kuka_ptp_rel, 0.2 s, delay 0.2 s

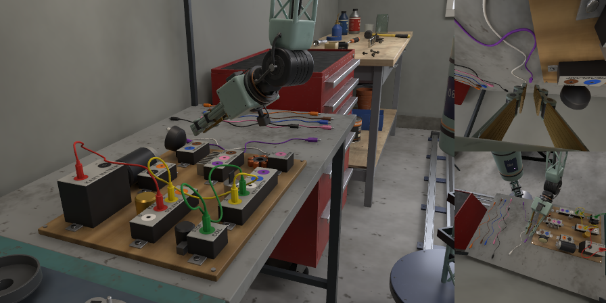R joints -12 61 112 -110 55 -7, 869 -83 64, 49 -68 -54, 81 58 1, 22. Torso joints 260. Base. Camera 1008 1030 397, -17 -92 -34, -98 20 -5

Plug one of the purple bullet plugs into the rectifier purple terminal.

PTP_REL {A1 0.49, A2 0.76, A3 -1.14, A4 0.42, A5 0.29, A6 -0.81}
